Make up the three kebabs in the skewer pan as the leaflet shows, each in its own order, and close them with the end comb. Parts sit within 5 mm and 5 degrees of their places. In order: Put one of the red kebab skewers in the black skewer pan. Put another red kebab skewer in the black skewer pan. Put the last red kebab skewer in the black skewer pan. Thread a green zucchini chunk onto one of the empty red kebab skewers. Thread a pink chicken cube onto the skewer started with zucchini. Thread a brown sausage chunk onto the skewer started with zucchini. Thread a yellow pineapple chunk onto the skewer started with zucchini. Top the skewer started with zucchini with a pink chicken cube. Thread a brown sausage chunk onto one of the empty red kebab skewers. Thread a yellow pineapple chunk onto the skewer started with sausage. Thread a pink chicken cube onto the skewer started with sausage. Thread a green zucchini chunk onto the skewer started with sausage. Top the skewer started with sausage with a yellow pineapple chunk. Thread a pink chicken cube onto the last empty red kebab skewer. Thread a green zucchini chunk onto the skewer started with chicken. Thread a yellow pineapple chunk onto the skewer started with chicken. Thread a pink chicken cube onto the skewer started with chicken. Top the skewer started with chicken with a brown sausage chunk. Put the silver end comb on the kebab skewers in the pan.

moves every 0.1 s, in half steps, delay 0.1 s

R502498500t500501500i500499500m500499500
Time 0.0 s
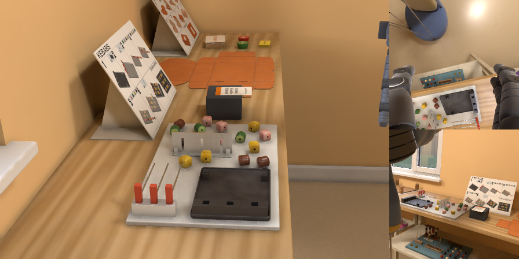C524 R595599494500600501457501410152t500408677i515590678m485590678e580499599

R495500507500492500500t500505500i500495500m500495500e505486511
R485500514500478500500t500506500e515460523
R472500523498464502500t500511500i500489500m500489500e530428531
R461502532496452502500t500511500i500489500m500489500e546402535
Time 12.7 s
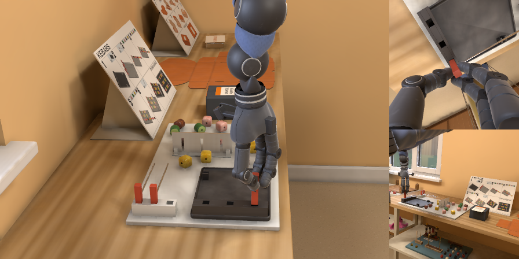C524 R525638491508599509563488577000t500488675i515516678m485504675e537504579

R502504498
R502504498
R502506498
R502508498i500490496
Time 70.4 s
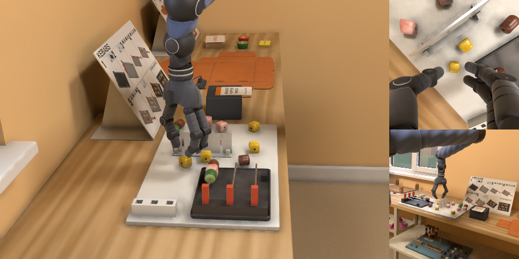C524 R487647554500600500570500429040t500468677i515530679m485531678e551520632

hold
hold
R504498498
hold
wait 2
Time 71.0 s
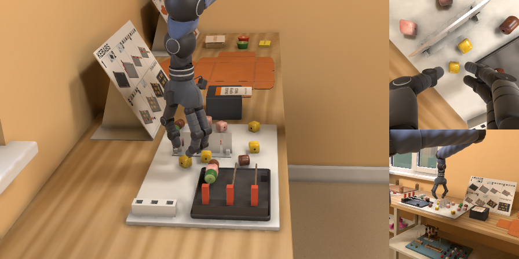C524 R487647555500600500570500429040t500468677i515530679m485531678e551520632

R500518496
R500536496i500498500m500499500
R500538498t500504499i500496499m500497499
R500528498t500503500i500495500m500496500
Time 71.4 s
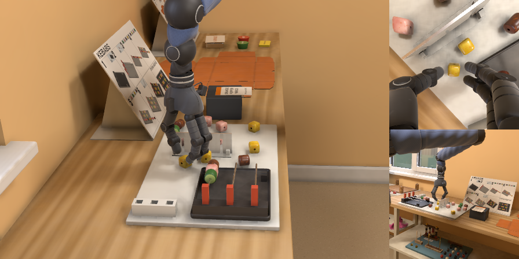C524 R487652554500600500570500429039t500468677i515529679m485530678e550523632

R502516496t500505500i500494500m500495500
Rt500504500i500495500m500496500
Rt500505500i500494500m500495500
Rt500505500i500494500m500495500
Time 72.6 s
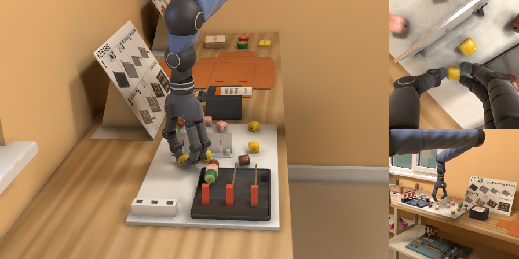C524 R487655554500600500570500429022t500476676i515520678m485521678e550526632

R519456492500476500500e510464503
R537460486500460500500e512458503
R552474480500452500500
R560488475500450500500
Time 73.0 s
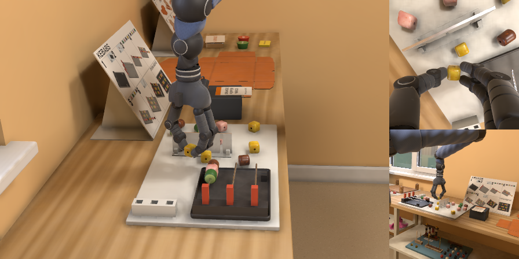C524 R492646553500600500584500446022t500476676i515520678m485521678e552518633

R557500473500450500500
R551508472500454498500
R533514472500466498500
R515514476500480500500
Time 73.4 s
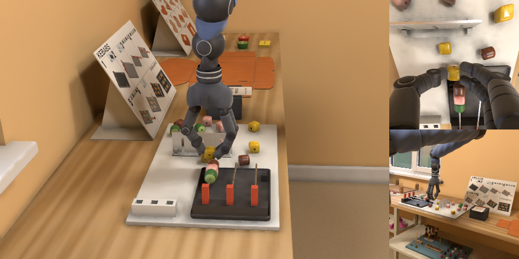C524 R504647547500600500598500479022t500476676i515520678m485521678e553514633

R506510485500490500500
hold
hold
hold
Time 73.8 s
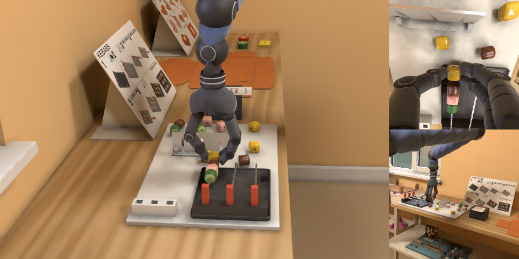C524 R505649545500600500599500486022t500476676i515520678m485521678e552515631

hold
R501498494500498500500
R503498488500496500500e495498489
R502496486500496500500
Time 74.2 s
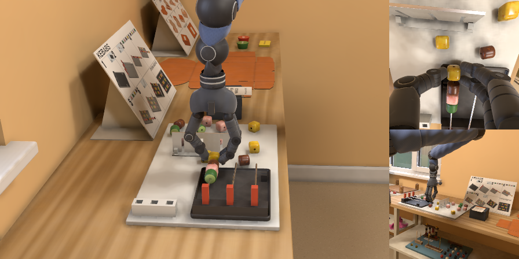C524 R505649545500600500599500487022t500476676i515520678m485521678e552515631

R500496486
R501498488
R499498488
R498498486
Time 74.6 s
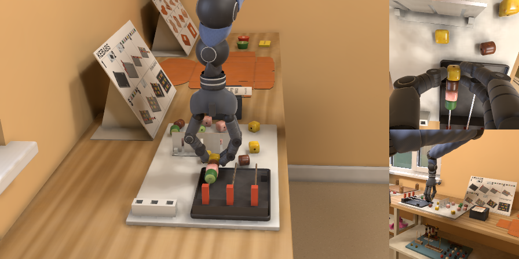C524 R505649542500600500599500488022t500476676i515520678m485521678e551515629

R500498486
R500498486
R498496486
R498496486
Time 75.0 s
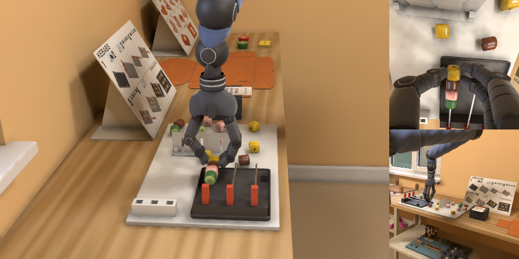C524 R505649540500600500599500488022t500476676i515520678m485521678e550515627

R498498486
R500498486
R500498486
R498496486
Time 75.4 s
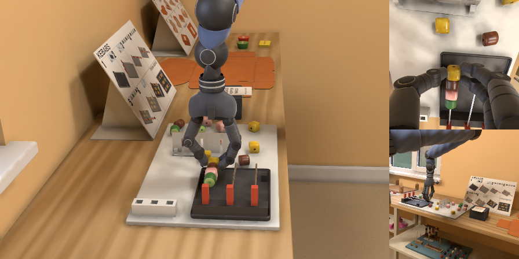C524 R505649537500600500599500488022t500476676i515520678m485521678e548515625

R498496486
R499498490
R501498494
hold
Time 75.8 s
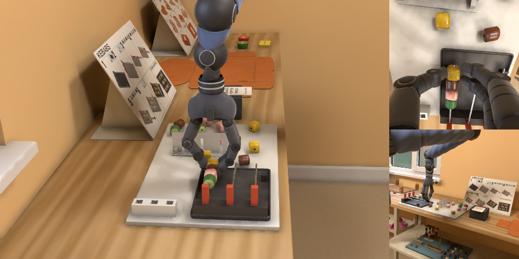C524 R504649535500600500599500488022t500476676i515520678m485521678e547515623

hold
hold
hold
Rt500506498i500494498m500495498
Rt500500501i500499500m500499500
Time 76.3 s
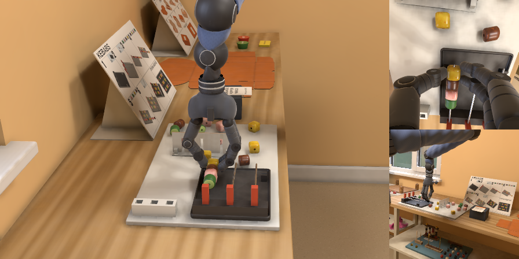C524 R504649535500600500599500488022t500476676i515520678m485521678e547515623

Rt500498500i500502500m500502500
Rt500498500i500503500m500503500
Rt500498499i500503500m500504500
hold
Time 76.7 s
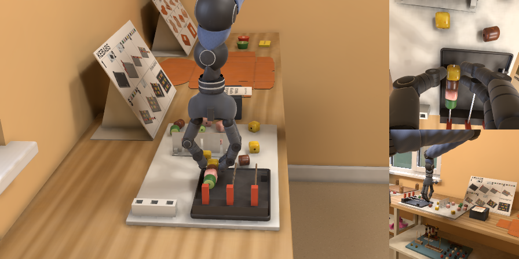C524 R504649535500600500599500488026t500474676i515522678m485523678e547515623

Ri500502500
Ri500503500m500501500
R500486498m500501500
R500462498502498500500t500499501
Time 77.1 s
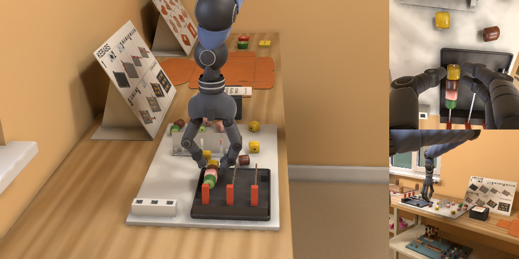C524 R504649535500600500599500488030t500472676i515525678m485526678e547515623

R494450517502488500500t500497501i500503500m500503500
R482456550500476500500e530462529
R471470580500468500500t500497500i500504500m500504500
R466486591500466500500
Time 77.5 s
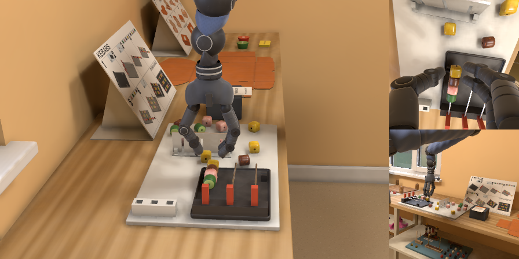C524 R502640540500600500600500498035t500470677i515528678m485528678e552508626

R463496595500466500500
R463498595500466500500t500499500
R464498593502466500500e526488529
R462496593502466502500e523486524
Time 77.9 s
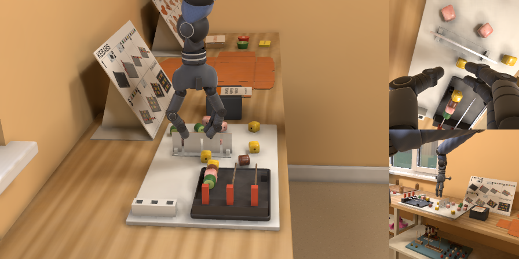C524 R494639562500600499597500524040t500468677i515531678m485531678e559505636

R464502591502466502500e521494524
R468514588500466502500e515506522
R476526567500470502500
R486534536502478502500
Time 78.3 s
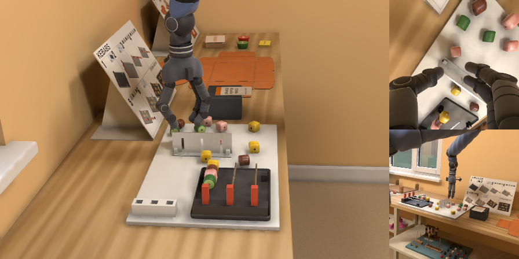C524 R486641582500600499587500549040t500468677i515531678m485531678e564503641

R495530511502486500500
R500514500
R502500496
hold
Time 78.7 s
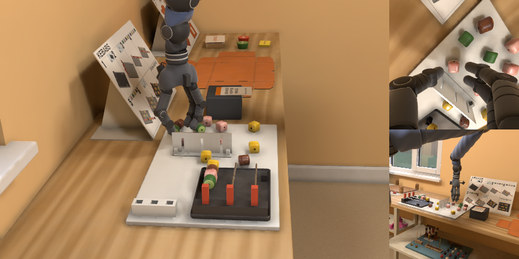C524 R484647587501600500581500559040t500468677i515531678m485531678e563506642

hold
hold
hold
R500498496
hold
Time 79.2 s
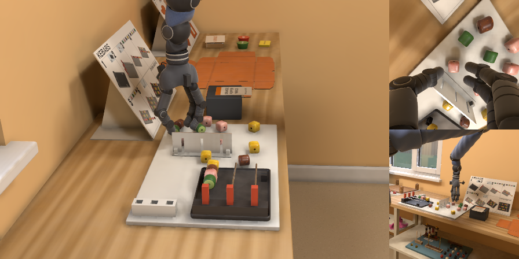C524 R484647587500600500581500558040t500468677i515531678m485531678e563506642

hold
hold
R500516498500498502500
R500534498i500499500
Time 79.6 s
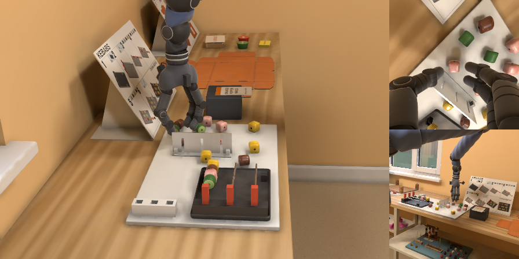C524 R484647587500600500581500558040t500468677i515531678m485531678e563506642

R500538498500498500500t500504499i500496499m500497499
R500530500t500502500i500497500m500497500
R502516498t500504499i500496499m500497499
R502502498t500500501i500499500m500499500
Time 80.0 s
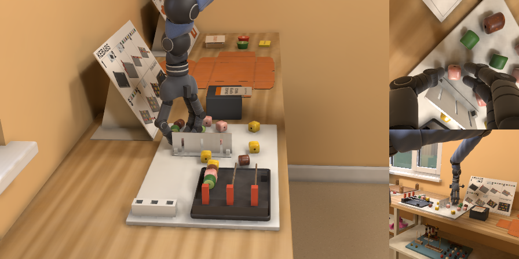C524 R483655587500600500580500560035t500470676i515528678m485529678e561511642

hold
Rt500503500i500496500m500497500
Rt500505500m500496501
Rt500506500i500495500
